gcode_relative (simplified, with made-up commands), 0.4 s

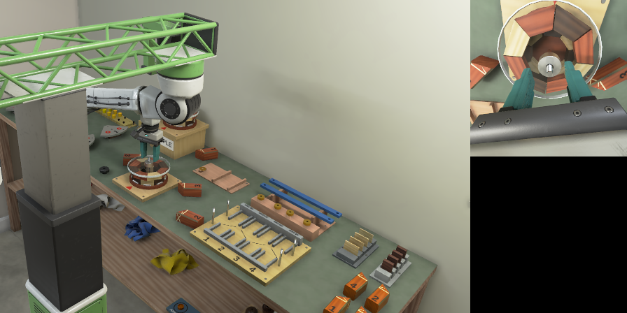R 535 362 130, 0 0 -100, -28 96 0, 48. Base. Camera -645 -992 1126, 70 54 -48, 65 -76 10

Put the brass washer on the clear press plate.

G91 G1 X67.0 Y-23.5 Z17.2 A0.2 B-0.2 C-4.8 S44.3
